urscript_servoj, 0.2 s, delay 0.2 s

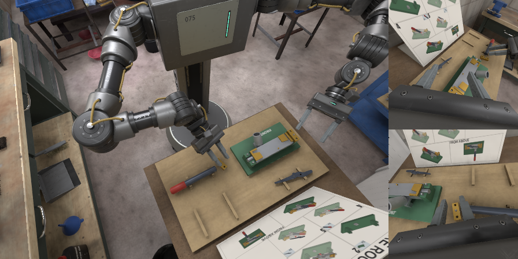R joints 82 30 -96 129 -61 -61 -33, 533 -87 82, 73 33 -60, 42 -91 0, 29. L joints 95 61 -99 117 -29 -2 -90, 569 206 171, 48 -67 -57, -82 -58 -1, 70. Torso joints 700. Camera 719 -231 752, -45 12 -89, 32 95 -4
servoj([1.4332, 0.5177, -1.6731, 2.2493, -1.0595, -1.0631, -0.5695]) # right
rq_move(187) # right
servoj([1.6508, 1.0576, -1.7329, 2.0489, -0.5054, -0.0329, -1.5660]) # left
rq_move(92) # left
set_torso([0.700])

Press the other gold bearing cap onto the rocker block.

servoj([1.3551, 0.5429, -1.6584, 2.2268, -0.9470, -1.0997, -0.7230]) # right
servoj([1.6511, 1.0559, -1.7329, 2.0486, -0.5063, -0.0337, -1.5649]) # left
